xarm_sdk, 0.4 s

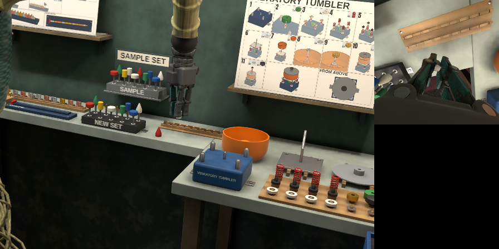R 695 -96 85, 0 0 -100, 18 -98 0, 12. Camera -31 -1448 520, 47 83 -30, 88 -47 8
arm.set_servo_cartesian([695.2, -96.0, 84.7, 179.9, -0.2, 10.2])
arm.set_gripper_position(94)

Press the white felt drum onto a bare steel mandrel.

arm.set_servo_cartesian([634.7, -32.8, 124.4, 180.4, 0.5, 20.9])
arm.set_gripper_position(0)
